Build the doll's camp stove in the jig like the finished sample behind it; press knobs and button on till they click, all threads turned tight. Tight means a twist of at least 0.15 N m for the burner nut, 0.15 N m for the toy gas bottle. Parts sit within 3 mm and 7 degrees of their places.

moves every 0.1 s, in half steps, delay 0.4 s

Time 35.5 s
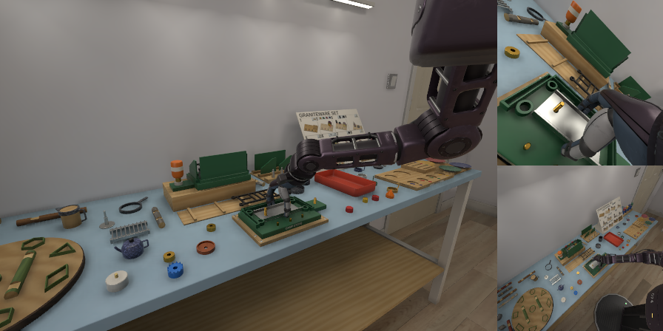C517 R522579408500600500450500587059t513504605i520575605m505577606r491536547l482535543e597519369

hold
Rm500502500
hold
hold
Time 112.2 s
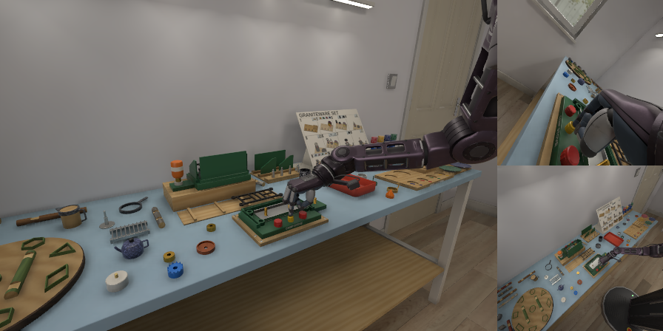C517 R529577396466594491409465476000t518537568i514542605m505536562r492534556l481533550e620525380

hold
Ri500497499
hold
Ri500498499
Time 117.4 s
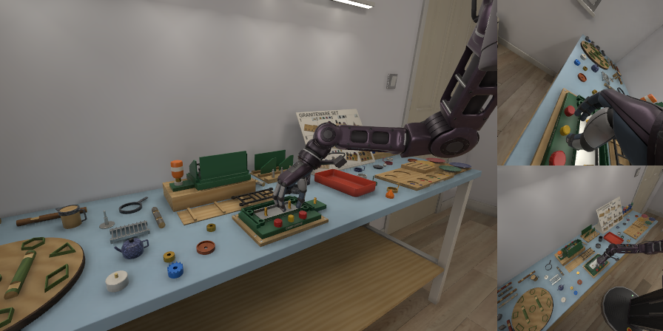C517 R528571396501600500403501475032t513518604i520563606m505563606r492534556l482533550e613523387

Rt500499500i500501500m500501500r500500501l501500501
Rt500501500i500500501m500500501r500501500l501500500
hold
Rm500499500r500500499l500500499
Rr500500501l500500501
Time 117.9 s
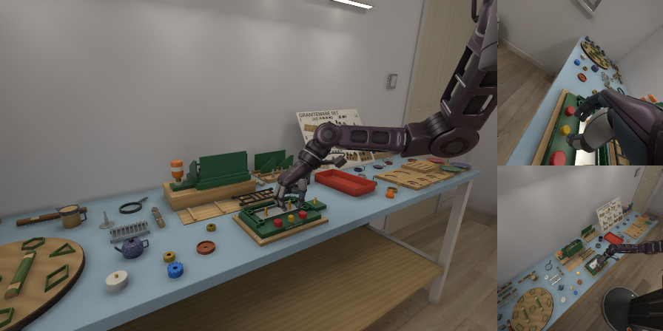C517 R528571396501600500403501475028t513520604i519560606m505561605r492534555l482533549e613523387

Rt500502500i500498500m500498500r500499500l500501500
Rt500501500m500499500r500500501l500500501
R499502496t500501500r500500499l500500499
Rm500499500r500500501l500500501
hold
R499502498r500500501
R499504498
hold
R499502498
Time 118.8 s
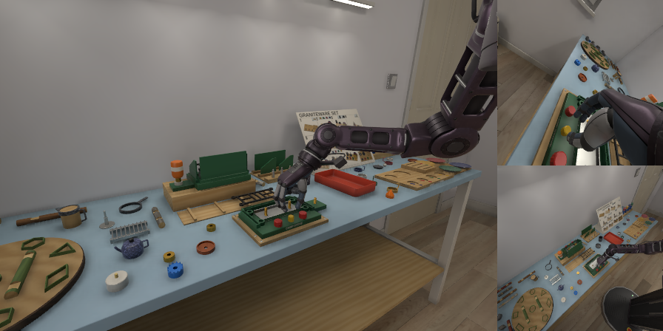C517 R528572395501600500403501475024t513521604i519558606m505558605r492534555l482533550e613523387

R499502498
R499504498
hold
R499502498
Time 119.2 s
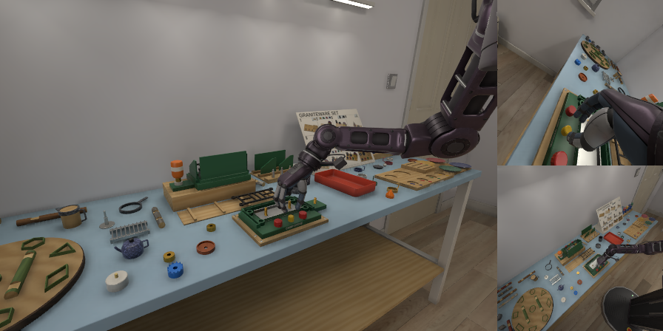C517 R528572395501600500403501475024t513521604i519558606m505558605r492534556l482533550e613523387

R499502498
R499504498
hold
R502502499
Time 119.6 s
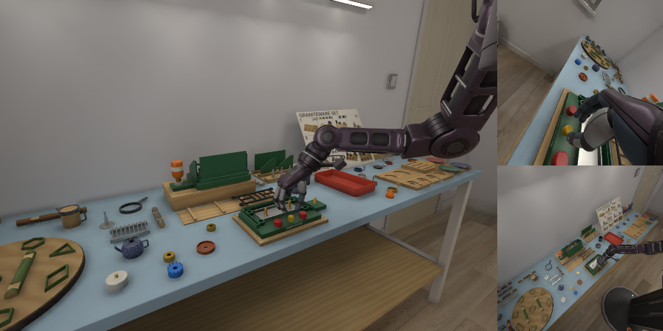C517 R528573395501600500403501475024t513521604i519558606m505558605r492534556l482533550e613523386

R502502499
R502504499
R499504498
R498508497
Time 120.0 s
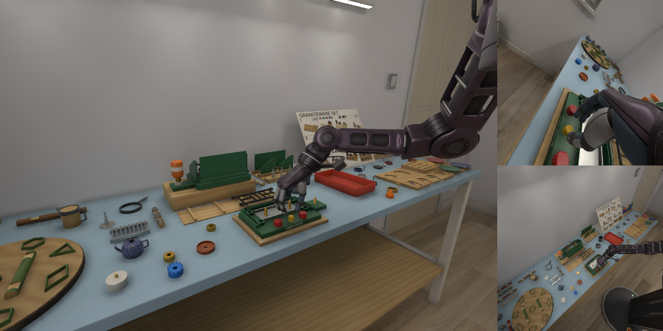C517 R528573395501600500403501475024t513521604i519558606m505558605r492534556l482533550e613524386

R499518498
R499526498
R499526498
R499520498
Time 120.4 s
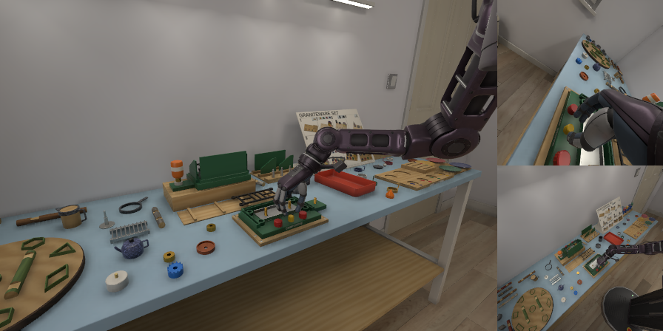C517 R528574395501600500403501475024t513521604i519558606m505558605r492534556l482533550e613524386

R499512498
hold
hold
Rt500504500i500494500m500495500
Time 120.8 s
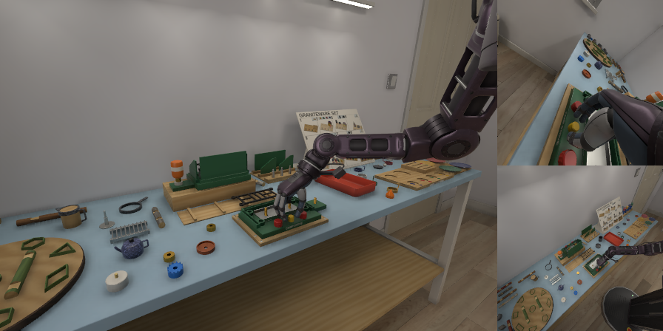C517 R528578395501600500403501475024t513521604i519558606m505558605r492534556l482533550e612524385

hold
Rt500504500i500494500m500495500
Rt500503500i500494500m500495500
Rt499503500i500494500m500495500
Rt499504500i500493500m500495500
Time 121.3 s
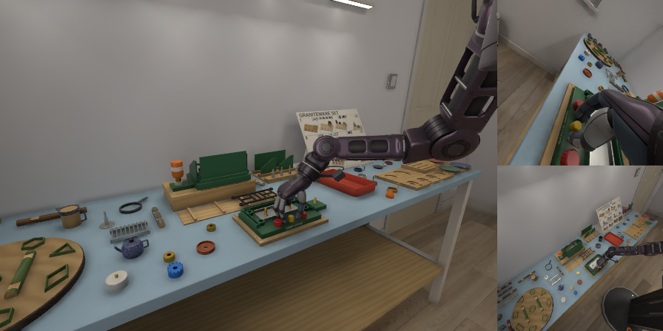C517 R528580395501600500403501475020t513523604i520556606m505556605r492534556l482533550e612524385

Rt500499500i500496499m500495500
Rt500502499m500499499l500500499
Rt501503499r500500499
R500498500r500500498l500500498
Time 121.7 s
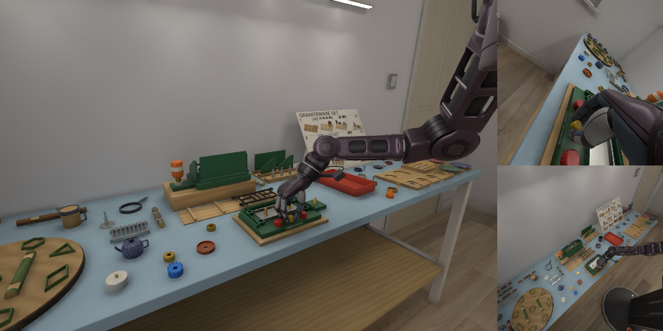C517 R528580395501600500403501475011t513526604i520550606m505550605r492534556l482533550e612524385

R500494500
R499492498
R499494498
hold
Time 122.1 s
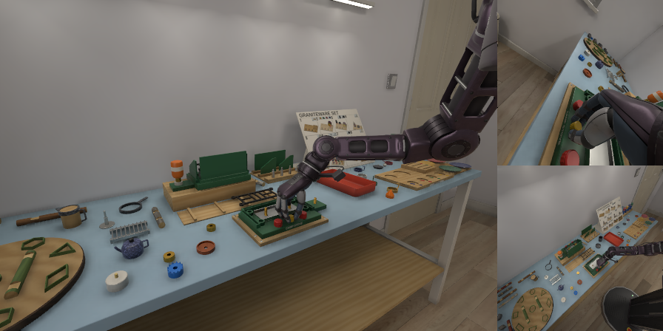C517 R528580395501600500403501475010t513525604i520548606m505549605r492534555l482533550e612524385

hold
hold
hold
hold
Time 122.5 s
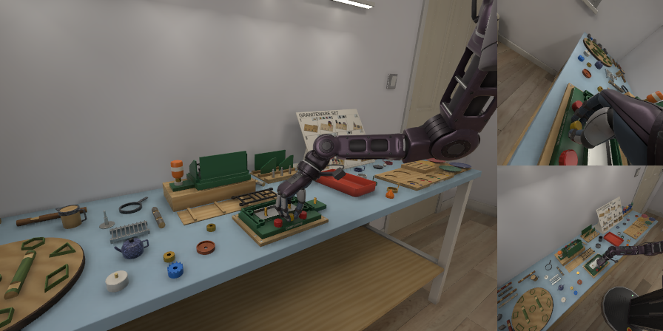C517 R528579395501600500403501475010t513526604i520548606m505549605r492534554l482533549e612524385

hold
hold
hold
R499502498
R499504498
R499506498
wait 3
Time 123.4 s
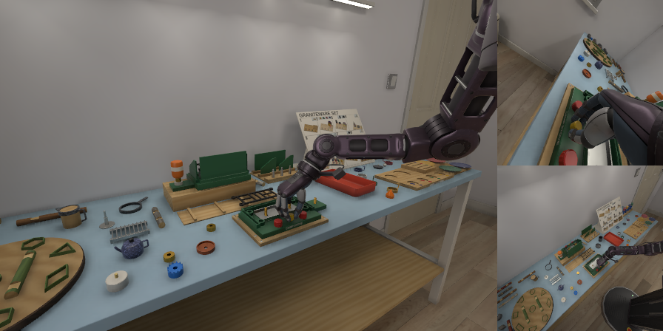C517 R528579395501600500403501475010t513526604i520548606m505549605r492534554l482533548e612524385

Rt500502500
Rt500501500i500499500
Rt500499500i500501500m500501500
Rt500497500i500503500m500504500
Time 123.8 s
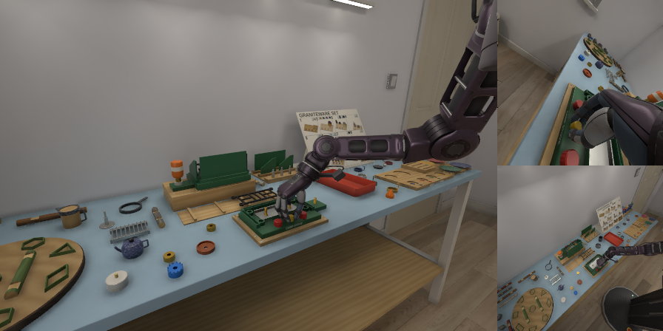C517 R528579395501600500403501475010t513526604i520548606m505549605r492534554l482533548e612524385

Rt500495500i500505500m500506500
hold
Rt500499500i500506500r500500501l500500501
Rt500501500m500502500
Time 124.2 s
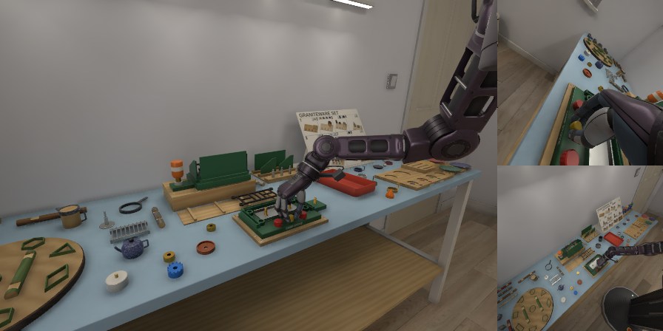C517 R528579395501600500403501475011t513525605i520549606m505550605r492534554l482533548e612524385

R499498498
R499486498r500500501
R502474499498500504500
R503462501496500515500l501500501
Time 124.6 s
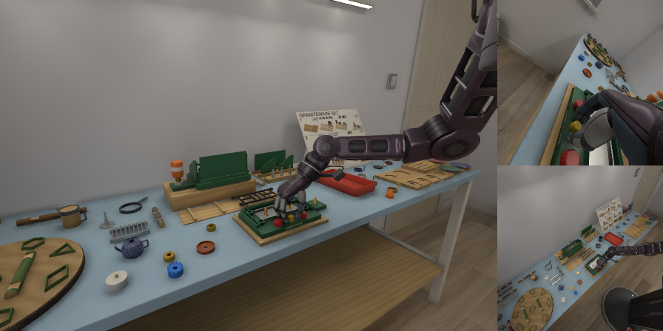C517 R528579395501600500403501475021t513521605i520554606m505555605r492534554l482533549e612524385

R504460499493500529500
R504470499491500540500e545494488
R506484501489500544500e539496483
R504500502491500533500
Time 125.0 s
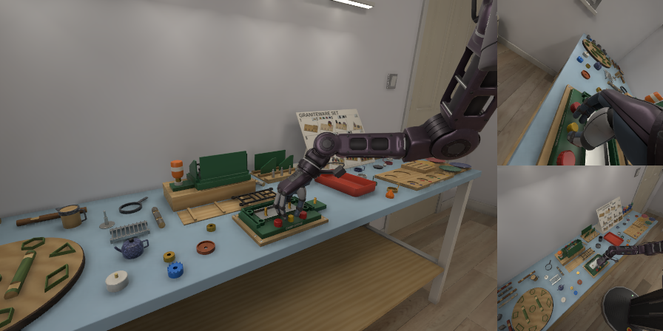C517 R528575395497600498403497475021t513522605i520556606m505556605r492534555l482533550e614524386

R502506503496502519500
R498508501498502508500
hold
hold
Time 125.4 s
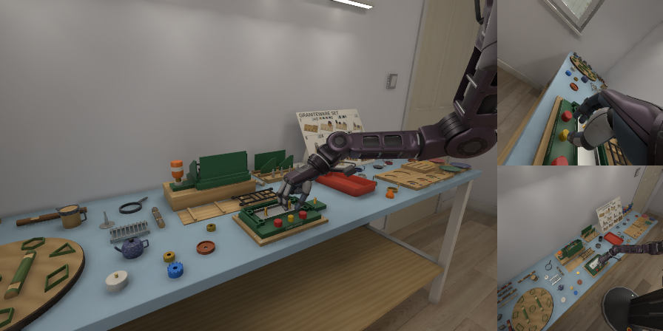C517 R528571395475596493407474475021t513522605i520556606m505556605r492534555l482533550e620523384

hold
hold
Rt512505500i501510500m500504502r500500501
Rt533520493i502530497m500518504r499500514l500499505
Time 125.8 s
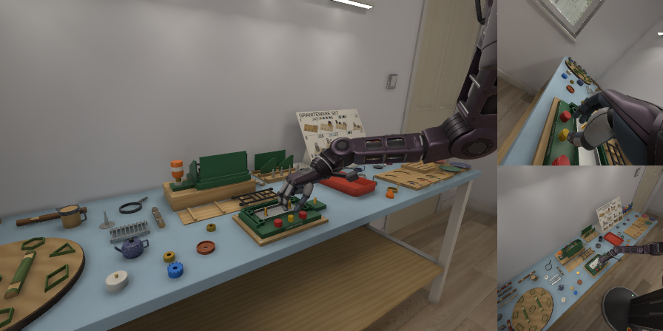C517 R528572396469595492408468477021t513522605i520556606m505556605r492534555l482533550e622523383

Rt542536480i502553485m500547498r496523541l497505524
Rt531548467i501551478m499558487r493566539l490533537
Rt504550462i500533481m498548482r494583515l482564520
Rt490535472i500512490r497565490l486564498
Rt491516488i500505495m499509493l495537489
Rt496501500i497493506m500499500r500509493l500508495
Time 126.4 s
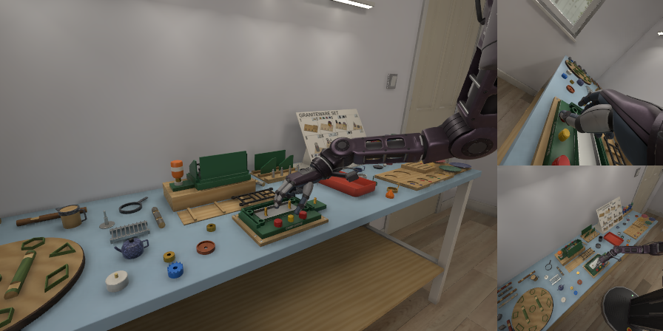C517 R528572396469595492408468477033t550545595i522596600m505587609r490540584l484534565e622523383

Rt498488509i492469520m499465514r500485510l500494504
Rt491476512i492441523m500426501r503441511l505466511
Rt481465508i495433513m502421471r506419483l513441493
Rt474462498i499453502m503448461r506436461l514444472
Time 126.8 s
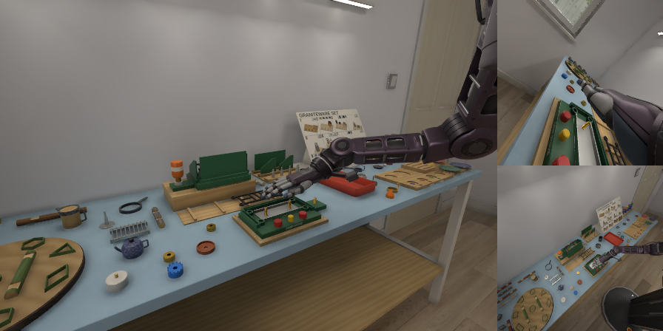C517 R528572396469595492408468477021t549586563i522617585m503623592r486617586l466597577e622523383

Rt479472495m502483471r503472459l516470463
Rt488486495i501492498l507495477
Rt493494497m500499495l501499492
Rm500500496r500500497l500500498
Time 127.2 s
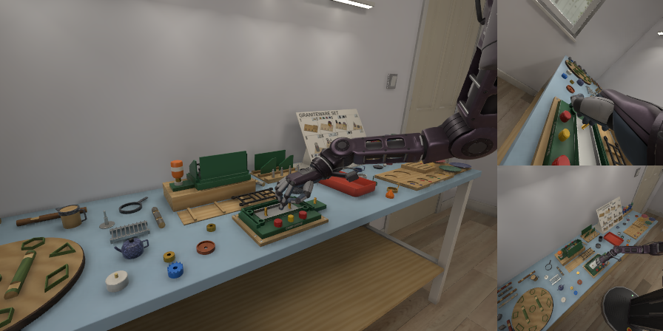C517 R528572396469595492408468477000t536560574i513556608m504543584r490547588l468546582e622523383

R501504497t498499499i500498500
R501508497500498500500t499499499
R501510497
R499508498
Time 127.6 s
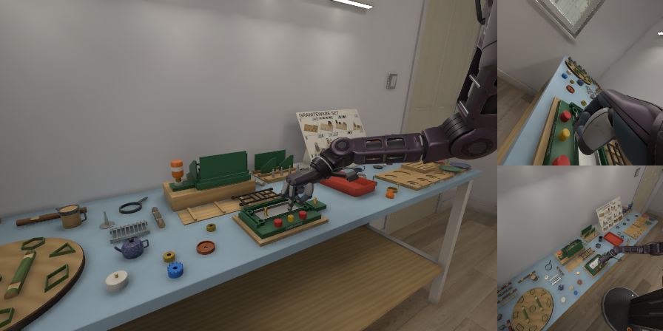C517 R528572396469595492408468477000t519538569i515541605m505536564r491534556l482532551e622523383

R499510498
R499514498
R501524497
R502532499
